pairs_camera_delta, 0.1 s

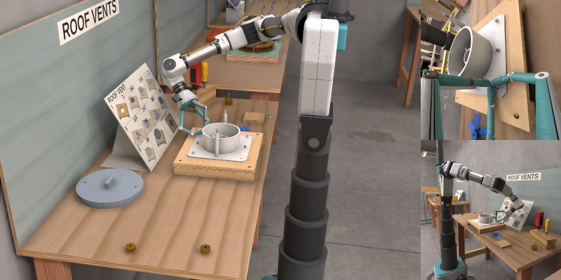R -10 -13 1861, 49 84 -25, -40 47 79, 2, tips 0 -8 167, 7 3 167, -6 3 167. Base. Camera 850, 0 -90 -43

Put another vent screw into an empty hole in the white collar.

position x=-1 y=+1 z=+1 rotation rx=+0.8 ry=-0.3 rz=+0.6 grip=-2 thumb thumb_x=+0 thumb_y=+5 thumb_z=-3 index index_x=-3 index_y=-3 index_z=-2 middle middle_x=+3 middle_y=-4 middle_z=-2 | base forward=+0 left=+0 turn_left=+0.0
